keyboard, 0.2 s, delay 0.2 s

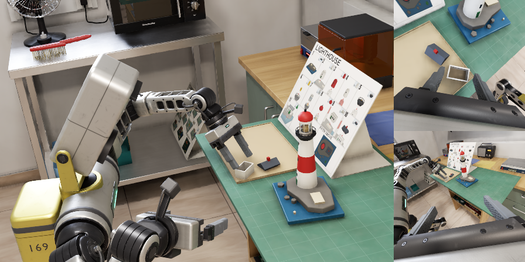R -74 648 893, 39 42 82, 91 -5 -41, 110. L 41 869 1483, 46 83 -32, -58 0 -82, 67. Base. Camera 927, -5 46 89, 99 10 0

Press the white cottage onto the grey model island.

L> d1 f8 s1
